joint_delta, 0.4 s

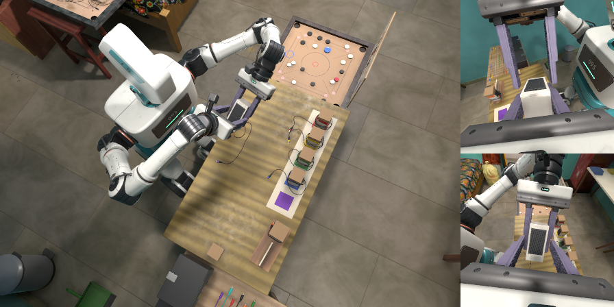R joints 126 15 -77 78 -47 77 -14, 381 113 448, 0 65 -76, 100 0 0, 67. L joints 112 56 -68 99 -41 85 -30, 381 118 408, 0 -75 -66, -100 0 0, 49. Torso joints 333. Base. Camera 719 -214 1416, -26 20 -95, 77 64 -7

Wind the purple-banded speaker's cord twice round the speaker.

R491511497526492482504500 L500500500500500500500490 B500500500
